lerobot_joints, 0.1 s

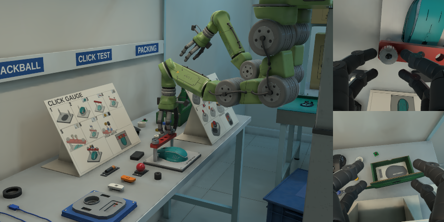R joints 22 -1 77 68 57 -129 126, 603 -352 365, 67 -6 -74, -9 -100 0, 74, tips 18 -45 146, 18 45 147, -18 45 147, -18 -45 147. L joints -16 -13 80 38 49 -133 -20, 503 77 101, 0 0 -100, -8 100 0, 35, tips 18 25 147, 18 -25 146, -18 -25 146, -18 25 147. Torso joints 716. Base. Camera -142 1380 562, 43 -86 -25, -89 -45 1
{"right_j1.pos": 21.6, "right_j2.pos": -0.8, "right_j3.pos": 76.9, "right_j4.pos": 67.5, "right_j5.pos": 57.5, "right_j6.pos": -128.6, "right_j7.pos": 126.1, "right_grip.pos": 59, "right_thumb_x.pos": 18.4, "right_thumb_y.pos": -44.9, "right_thumb_z.pos": 146.4, "right_index_x.pos": 18.4, "right_index_y.pos": 45.3, "right_index_z.pos": 146.7, "right_middle_x.pos": -18.4, "right_middle_y.pos": 45.4, "right_middle_z.pos": 146.6, "right_ring_x.pos": -18.4, "right_ring_y.pos": -45.2, "right_ring_z.pos": 146.8, "left_j1.pos": -15.9, "left_j2.pos": -12.6, "left_j3.pos": 80.4, "left_j4.pos": 37.6, "left_j5.pos": 48.9, "left_j6.pos": -132.9, "left_j7.pos": -20.4, "left_grip.pos": 27, "left_thumb_x.pos": 18.1, "left_thumb_y.pos": 25.3, "left_thumb_z.pos": 146.7, "left_index_x.pos": 18.4, "left_index_y.pos": -25.4, "left_index_z.pos": 146.4, "left_middle_x.pos": -18.4, "left_middle_y.pos": -25.1, "left_middle_z.pos": 146.5, "left_ring_x.pos": -18.4, "left_ring_y.pos": 25.1, "left_ring_z.pos": 146.7, "t1.pos": 715.7, "forward.pos": 0.0, "left.pos": 0.0, "turn_left.pos": 0.0}

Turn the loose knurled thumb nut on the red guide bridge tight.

{"right_j1.pos": 21.6, "right_j2.pos": -0.8, "right_j3.pos": 76.9, "right_j4.pos": 67.5, "right_j5.pos": 57.5, "right_j6.pos": -128.6, "right_j7.pos": 126.1, "right_grip.pos": 59, "right_thumb_x.pos": 18.4, "right_thumb_y.pos": -44.8, "right_thumb_z.pos": 146.4, "right_index_x.pos": 18.4, "right_index_y.pos": 45.0, "right_index_z.pos": 146.7, "right_middle_x.pos": -18.4, "right_middle_y.pos": 44.6, "right_middle_z.pos": 146.9, "right_ring_x.pos": -18.4, "right_ring_y.pos": -45.2, "right_ring_z.pos": 146.7, "left_j1.pos": -14.8, "left_j2.pos": -14.7, "left_j3.pos": 84.1, "left_j4.pos": 34.8, "left_j5.pos": 48.0, "left_j6.pos": -131.0, "left_j7.pos": 6.4, "left_grip.pos": 28, "left_thumb_x.pos": 18.1, "left_thumb_y.pos": 25.1, "left_thumb_z.pos": 146.6, "left_index_x.pos": 18.4, "left_index_y.pos": -25.8, "left_index_z.pos": 146.4, "left_middle_x.pos": -18.4, "left_middle_y.pos": -24.9, "left_middle_z.pos": 146.8, "left_ring_x.pos": -18.4, "left_ring_y.pos": 25.4, "left_ring_z.pos": 146.8, "t1.pos": 715.6, "forward.pos": 0.0, "left.pos": 0.0, "turn_left.pos": 0.0}
